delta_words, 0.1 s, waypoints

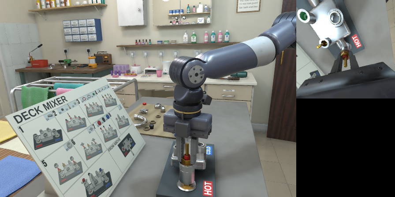R 87 313 508, 0 100 0, 89 0 -47, 23. Base. Camera 416, -1 28 96, 100 4 0

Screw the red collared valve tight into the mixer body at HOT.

R up 1 away 1 cw 5 close 23 B500500500
